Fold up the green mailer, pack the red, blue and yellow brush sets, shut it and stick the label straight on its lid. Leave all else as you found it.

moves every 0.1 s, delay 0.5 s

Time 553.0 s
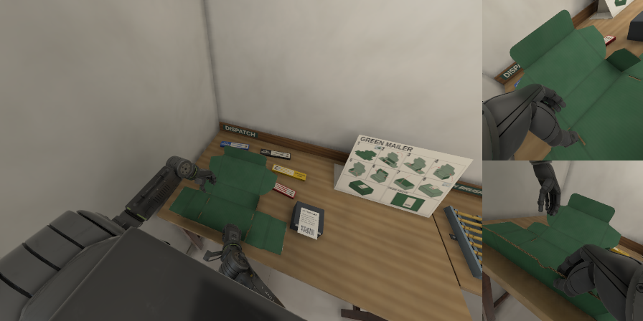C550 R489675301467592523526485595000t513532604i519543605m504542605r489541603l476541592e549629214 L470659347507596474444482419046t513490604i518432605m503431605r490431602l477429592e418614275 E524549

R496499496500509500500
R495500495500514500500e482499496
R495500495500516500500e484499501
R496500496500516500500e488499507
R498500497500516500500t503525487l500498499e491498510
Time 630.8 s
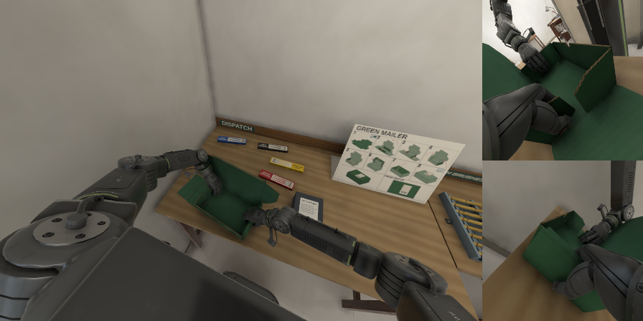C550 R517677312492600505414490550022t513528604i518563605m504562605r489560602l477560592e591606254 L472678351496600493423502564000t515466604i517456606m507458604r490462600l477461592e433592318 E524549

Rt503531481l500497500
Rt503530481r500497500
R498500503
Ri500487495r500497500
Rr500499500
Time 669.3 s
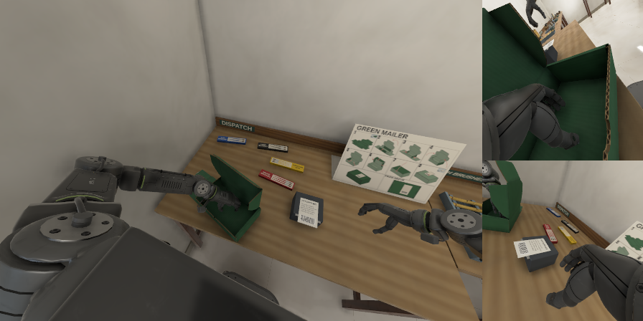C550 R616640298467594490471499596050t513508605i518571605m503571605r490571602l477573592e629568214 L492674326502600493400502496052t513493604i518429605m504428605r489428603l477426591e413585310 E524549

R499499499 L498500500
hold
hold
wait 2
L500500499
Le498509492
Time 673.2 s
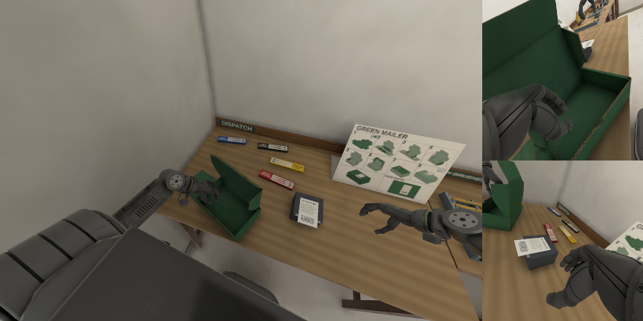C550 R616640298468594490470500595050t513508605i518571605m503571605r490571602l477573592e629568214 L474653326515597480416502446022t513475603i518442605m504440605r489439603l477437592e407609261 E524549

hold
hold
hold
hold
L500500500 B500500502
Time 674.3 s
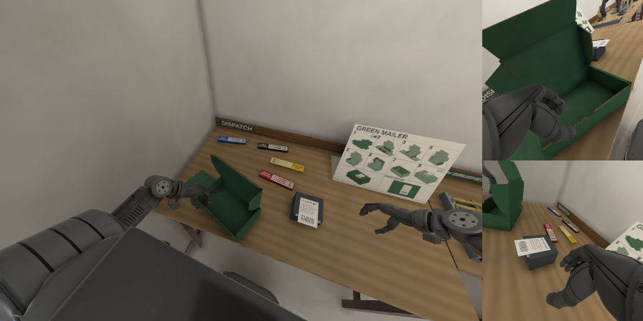C550 R616640298468594490470500595050t513508605i518571605m503571605r490571602l477573592e629568215 L468652323520595476424500434030t513482605i518439606m504439605r489439603l477437592e405608254 E524549

L506500502500502500500 B501498510
L508499503500503500500 B500498511
L508499504500503500500 B500498512
L509499503501504500500 B500498513
L509499504501504500500 B501498513
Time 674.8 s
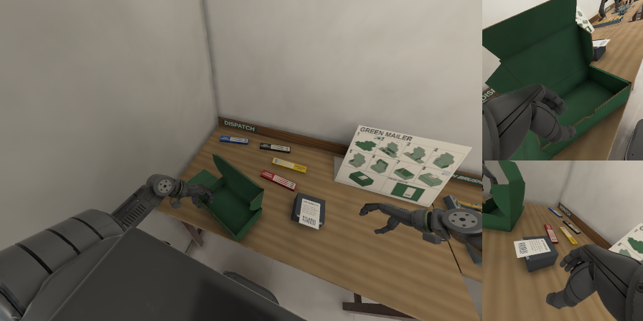C550 R616640298468594490470500595050t513508605i518571605m503571605r490571602l477573592e629568214 L469653324520595476423500436030t513482605i518439606m504439605r489439603l477437592e406608256 E524549

L510500504500504500500 B501497514
L511500505500504500500 B501497516
L512500504500504500500 B500497517
L513499504500504499500 B500497517
L513499504500505499500 B500496518
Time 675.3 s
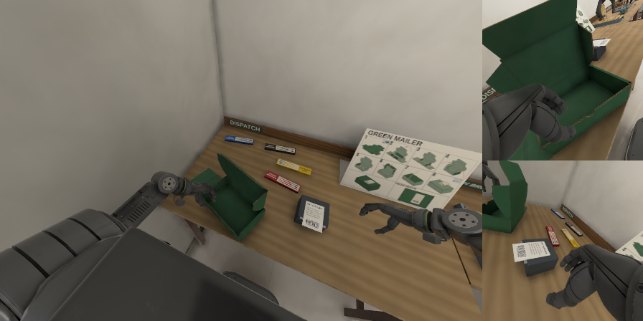C550 R616640298468594490470500595050t513508605i518571605m503571605r490571602l477573592e629568215 L473653325519595475421500439030t513482605i518439606m504439605r489439603l477437592e407609260 E524549

L514499504500505499500 B501496519
L515499505500505500500 B501496520
L516500505500506500500 B501496520
L516500505500506500500 B501496521
L516499504500506500500 B501496522
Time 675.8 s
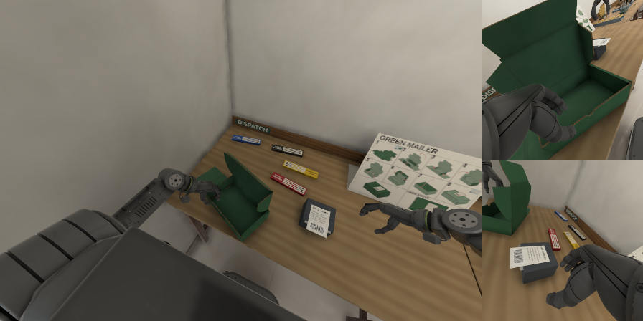C550 R616640298468594490470500595050t513508605i518571605m503571605r490571602l477573592e629568215 L478653327517595474417500444030t513482605i518439606m504439605r489439603l477437592e409611265 E524549

L517499504500506500500 B500496522
L517499503500506500500 B500495523
L518500503500506500500 B501495523
L519499503501506500500 B501496524
L519499504501506500500 B501496524
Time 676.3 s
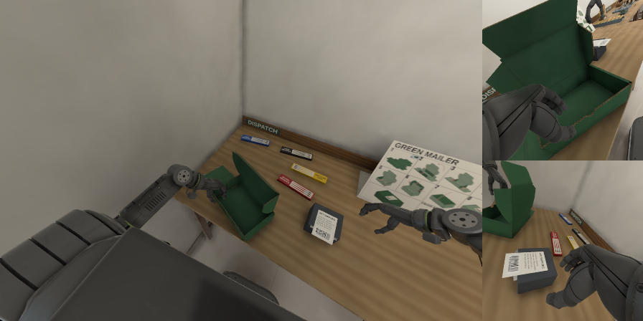C550 R616640298468594490470500595050t513508605i518571605m503571605r490571602l477573592e629568214 L483653329515595473413500450030t513482605i518439606m504439605r489439603l477437592e412612270 E524549

L518500503500507499500 B501495524
L519499503500507499500 B501495524
L520499502500507500500 B501495525
L520499501500507500500 B501495525
L520499501500507500500 B501495525
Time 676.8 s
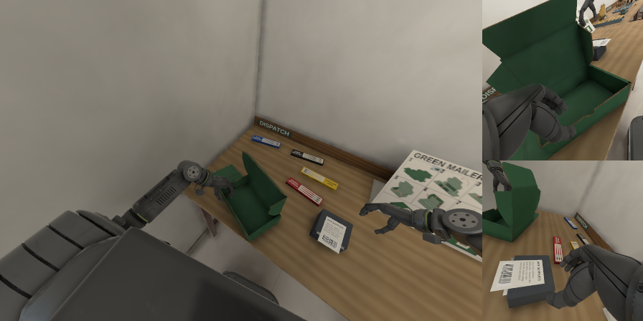C550 R616640298468594490470500595050t513508605i518571605m503571605r490571602l477573592e629568215 L490653331513595472410499457030t513482605i518439606m504439605r489439603l477437592e417614277 E524549

L520500501500507500500 B501495525
L520499501500507500500 B501495525
L519500501500506500500 B500496525
L520499500501506499500 B500496525
L519499499501506499500 B501495525
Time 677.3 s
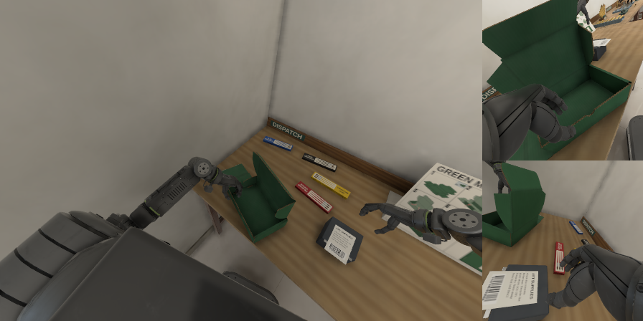C550 R616640298468594490470500595050t513508605i518571605m503571605r490571602l477573592e629568214 L498653331510595470406500466030t513482605i518439606m504439605r489439603l477437592e423616282 E524549

L519499499500507500500 B501495524
L520499499500507500500 B501495524
L520500498500507500500 B501495524
L519499498500506500500 B501496524
L518499498500506500500 B501496523
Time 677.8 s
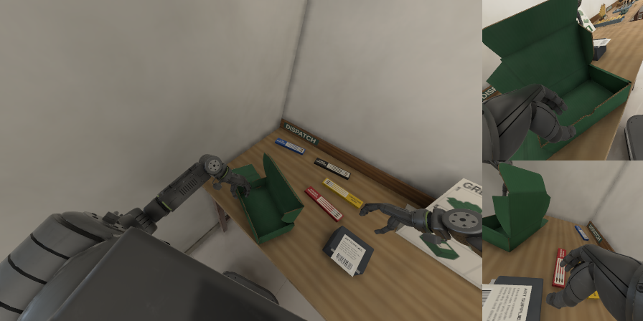C550 R616640298468594490470500595050t513508605i518571605m503571605r490571602l477573592e629568214 L506653332507595470403500475030t513482605i518439606m504439605r489439603l477437592e430617287 E524549

L517499497500506500500 B501496522
L517500497500506499500 B500496522
L517499497500506499500 B500496521
L516499497500506500500 B501496521
L516499496500506500500 B501496520
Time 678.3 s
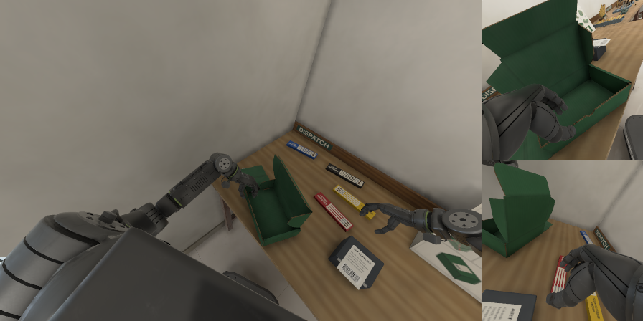C550 R616640298468594490470500595050t513508605i518571605m503571605r490571602l477573592e628568214 L514653331505595469401500484030t513482605i518439606m504439605r489439603l477437592e436617291 E524549

L515500497501505500500 B501496519
L514500496501505500500 B501496518
L514499496501505500500 B500496518
L513499496500505500500 B500497517
L512499496500504499500 B501497516
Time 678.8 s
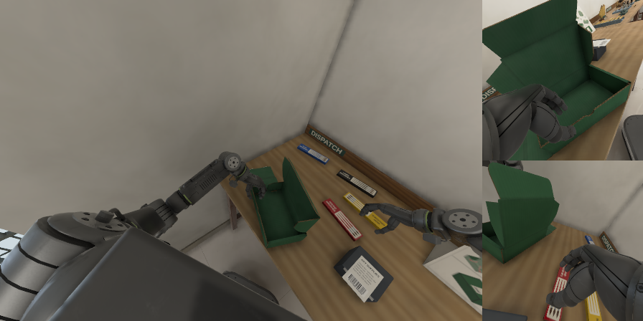C550 R616640298468594490470500595050t513508605i518571605m503571605r490571602l477573592e629568214 L521653330502595469400500492030t513482605i518439606m504439605r489439603l477437592e443617295 E524549

L511499496500504499500 B501497515
L510500497500504500500 B500497514
L510499497500504500500 B500498513
L509499496500503500500 B500498512
L508499496500503500500 B501498511
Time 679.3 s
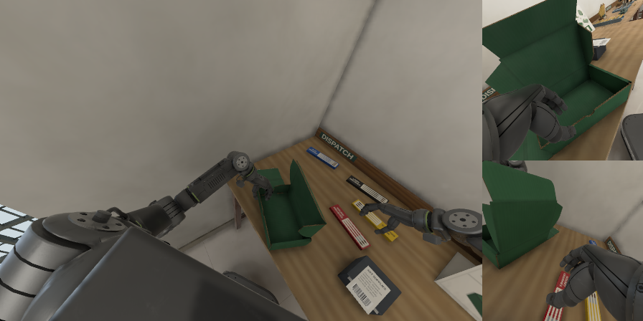C550 R616640298468594490470500595050t513508605i518571605m503571605r490571602l477573592e629568215 L528653329499595469400499500030t513482605i518439606m504439605r489439603l477437592e449617297 E524549

L507500497500503500500 B501498510
L507499497500503500500 B500498509
L506499498 B500498508
L504499497500502499500 B500499507
L503499498 B500499506
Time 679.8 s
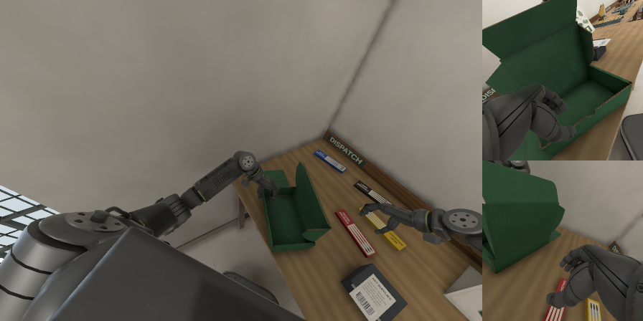C550 R616640298468594490470500595050t513508605i518571605m503571605r490571602l477573592e628568214 L532652328498595469400500505030t513482605i518439606m504439605r489439603l477437592e452616298 E524549

L502500498 B500499504
L501500499500501500500 B500499503
L501500499
L500499499 B500500501
hold
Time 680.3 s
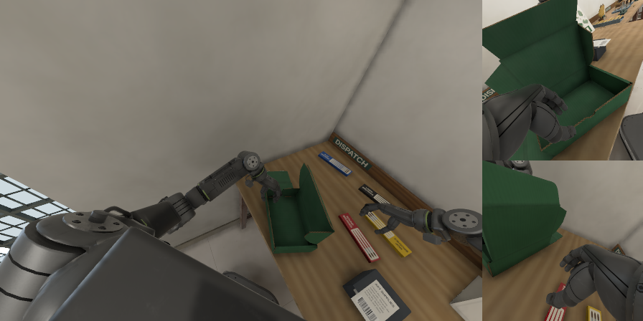C550 R616640298468594490470500595050t513508605i518571605m503571605r490571602l477573592e628568214 L535652327497595469400500509030t513482605i518439606m504439605r489439603l477437592e455616299 E524549

L499499499
hold
hold
L499512496e496498502
L498525494e492497504
